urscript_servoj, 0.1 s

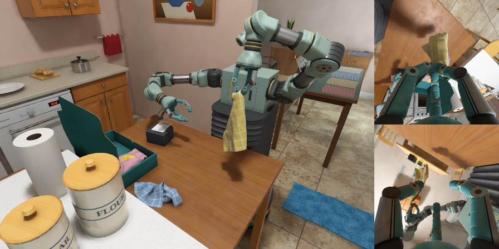R joints 78 66 -75 110 -51 61 8, 438 -152 192, 0 94 -35, -100 1 0, 60, tips 0 -38 147, 33 19 147, -33 19 147. L joints 138 31 -94 91 -106 127 81, 452 147 399, 26 0 -97, 42 90 11, 0, tips 0 5 146, 6 -2 144, -7 -9 145. Torso joints 254. Base. Camera 1215 463 710, -69 -53 -50, -61 80 -1
servoj([1.3658, 1.1584, -1.3087, 1.9265, -0.8833, 1.0708, 0.1373]) # right
rq_move(148) # right
set_thumb([0.000, -0.038, 0.147]) # right
set_index([0.033, 0.019, 0.147]) # right
set_middle([-0.033, 0.019, 0.147]) # right
servoj([2.4066, 0.5324, -1.6414, 1.5889, -1.8575, 2.2228, 1.4220]) # left
rq_move(255) # left
set_thumb([0.000, 0.005, 0.146]) # left
set_index([0.006, -0.002, 0.144]) # left
set_middle([-0.007, -0.009, 0.145]) # left
set_torso([0.254])
set_base([0.000, 0.000, 0.0000])

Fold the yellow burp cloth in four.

servoj([1.3628, 1.1568, -1.3069, 1.9265, -0.8790, 1.0682, 0.1353]) # right
servoj([2.4118, 0.5292, -1.6422, 1.5890, -1.8614, 2.2236, 1.4259]) # left
rq_move(190) # left
set_thumb([0.000, -0.024, 0.124]) # left
set_index([-0.024, 0.014, 0.115]) # left
set_middle([0.024, 0.013, 0.116]) # left
set_base([0.000, 0.000, -0.0004])
